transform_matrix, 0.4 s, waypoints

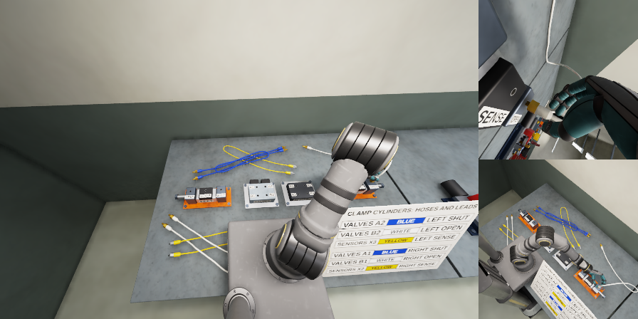R 318 -441 958, -45 -79 -41, 87 -50 0, 20, tips 13 23 104, 20 56 105, 5 55 105. Base. Camera 12 154 1543, 59 -3 -81, -6 -100 0
matrix: 0.204 0.867 -0.455 0.318 0.352 -0.498 -0.792 -0.441 -0.913 0.001 -0.407 0.958; gripper: 0.020; thumb: 0.013 0.023 0.104; index: 0.020 0.056 0.105; middle: 0.005 0.055 0.105
base: 0.000 0.000 0.000

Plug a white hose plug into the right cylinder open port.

matrix: 0.208 0.866 -0.454 0.318 0.352 -0.499 -0.792 -0.441 -0.913 0.005 -0.409 0.958; gripper: 0.004; thumb: 0.013 0.032 0.104; index: 0.020 0.049 0.105; middle: 0.005 0.047 0.105
